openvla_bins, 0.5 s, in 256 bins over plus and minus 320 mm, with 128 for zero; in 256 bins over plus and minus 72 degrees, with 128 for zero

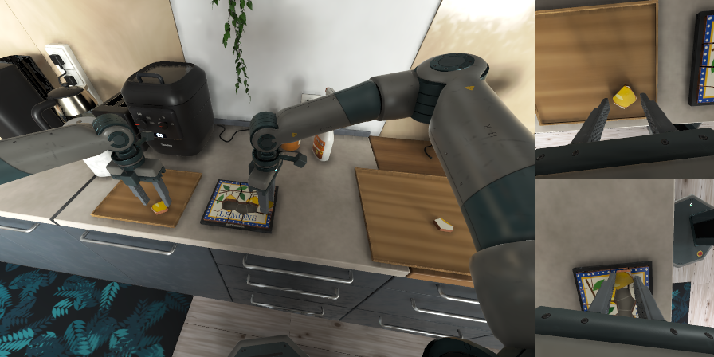R -2 78 644, 1 70 72, -38 67 -64, 37. L -358 72 670, 0 69 72, 100 6 -5, 63. Base. Head -6 46. Camera 585, 0 -69 -72

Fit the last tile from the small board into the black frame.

114 128 134 128 130 131 1 128 128 128 128 128 128 126 128 128 128 128 128
